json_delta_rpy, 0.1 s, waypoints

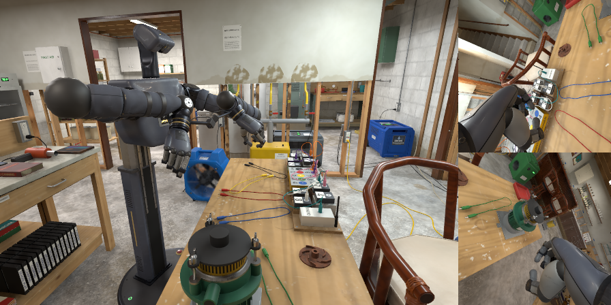R 396 -291 252, -22 -26 -94, 75 -66 0, 7, tips 18 31 107, 18 64 108, 7 43 74, -10 40 66, -21 39 60. L 486 89 249, 6 33 -94, -98 20 0, 9, tips 18 -30 106, 18 -64 108, 6 -43 74, -10 -40 66, -22 -39 60. Base. Camera 873 -814 532, -47 83 -30, 88 48 -3

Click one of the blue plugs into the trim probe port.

{"right": {"position": {"x": -0.2, "y": 0.6, "z": 0.2}, "rotation": {"roll": -0.1, "pitch": 0.0, "yaw": -0.5}, "grip": 0.09, "thumb": {"thumb_x": 0.0, "thumb_y": -0.8, "thumb_z": -0.1}, "index": {"index_x": -0.3, "index_y": 0.3, "index_z": 0.0}, "middle": {"middle_x": 0.0, "middle_y": 0.1, "middle_z": 0.2}, "ring": {"ring_x": 0.0, "ring_y": -0.1, "ring_z": -0.2}, "little": {"little_x": 0.7, "little_y": 0.0, "little_z": -0.6}}, "left": {"position": {"x": -4.6, "y": -6.8, "z": -6.1}, "rotation": {"roll": 0.3, "pitch": -0.1, "yaw": 0.6}, "grip": 0.11, "thumb": {"thumb_x": 0.0, "thumb_y": 1.2, "thumb_z": 0.0}, "index": {"index_x": 0.0, "index_y": -1.1, "index_z": 0.0}, "middle": {"middle_x": -0.1, "middle_y": -0.2, "middle_z": -0.7}, "ring": {"ring_x": 0.0, "ring_y": 0.0, "ring_z": 0.2}, "little": {"little_x": 0.3, "little_y": 0.0, "little_z": 0.0}}, "base": {"forward": 0.0, "left": 0.0, "turn_left": -0.1}}
